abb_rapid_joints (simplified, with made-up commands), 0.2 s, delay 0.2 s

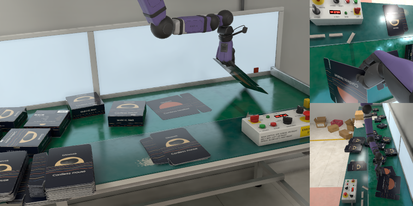R joints -27 16 79 -2 -90 153, 460 240 211, 39 53 -75, -40 -64 -66, 0, tips 15 38 121, 23 54 121, 6 45 122, -8 29 64, -17 31 56. Torso joints 535. Base. Camera 25 -1637 822, 3 92 -39, 100 -5 -5
MoveAbsJ [-27.0,15.5,79.2,-2.2,-89.9,152.8], v10, fine, tool0;
g_MoveTo 0.0;
Set_thumb [15.0,37.6,121.1];
Set_index [23.4,54.4,121.0];
Set_middle [6.5,45.4,122.0];
Set_ring [-8.0,28.9,64.1];
Set_little [-17.1,31.1,56.1];
Set_torso [534.8];
Set_base [0.0,0.0,0.0];

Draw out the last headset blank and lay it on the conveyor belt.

MoveAbsJ [-24.7,12.2,73.4,1.8,-83.3,146.5], v200, fine, tool0;
g_MoveTo 0.3;
Set_thumb [11.6,58.9,110.5];
Set_index [22.5,49.2,119.0];
Set_middle [3.5,33.1,114.7];
Set_ring [-8.2,28.6,63.3];
Set_little [-16.7,31.1,56.8];
Set_base [0.1,0.0,0.0];
